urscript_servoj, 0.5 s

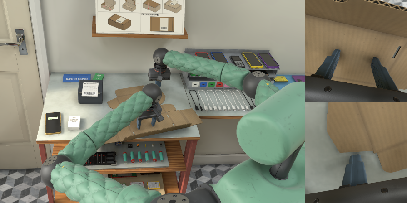R joints 85 19 -94 54 86 -79 45, 1043 -131 17, 7 -1 -100, 16 99 0, 0. L joints 62 28 -67 102 59 -99 65, 781 33 16, 14 0 -99, 0 100 0, 61. Torso joints 619. Base. Camera -292 508 1062, 72 -33 -61, -36 -93 8
servoj([1.4821, 0.3284, -1.6422, 0.9355, 1.5071, -1.3826, 0.7851]) # right
rq_move(255) # right
servoj([1.0858, 0.4916, -1.1725, 1.7798, 1.0348, -1.7303, 1.1319]) # left
rq_move(113) # left
set_torso([0.619])
set_base([0.000, 0.000, 0.0000])

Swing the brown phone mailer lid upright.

servoj([1.4779, 0.3469, -1.6423, 0.9781, 1.5081, -1.3693, 0.8063]) # right
rq_move(254) # right
servoj([1.0757, 0.4947, -1.1812, 1.7752, 1.0256, -1.7149, 1.1180]) # left
rq_move(112) # left
